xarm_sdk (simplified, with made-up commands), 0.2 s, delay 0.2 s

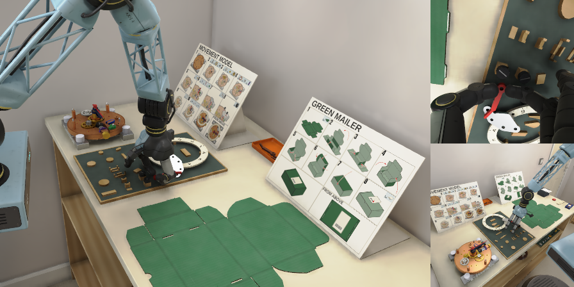R 526 174 25, 2 17 -99, -46 88 14, 10, tips 0 -18 158, 30 105 172, 0 15 160, -30 105 171. Base. Camera 290 -1028 804, 29 83 -47, 95 -31 5
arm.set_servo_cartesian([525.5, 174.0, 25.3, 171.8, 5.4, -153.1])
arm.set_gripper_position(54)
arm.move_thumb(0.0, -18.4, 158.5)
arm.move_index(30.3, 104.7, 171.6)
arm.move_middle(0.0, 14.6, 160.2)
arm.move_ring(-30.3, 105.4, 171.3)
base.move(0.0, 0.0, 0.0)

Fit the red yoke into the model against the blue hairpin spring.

arm.set_servo_cartesian([526.3, 173.1, 29.8, 168.7, 3.7, -153.0])
arm.set_gripper_position(0)
arm.move_thumb(0.0, -3.3, 148.9)
arm.move_index(30.3, 97.9, 174.7)
arm.move_middle(0.0, -9.0, 145.2)
arm.move_ring(-30.3, 98.6, 175.3)
base.move(0.1, 0.1, 0.0)
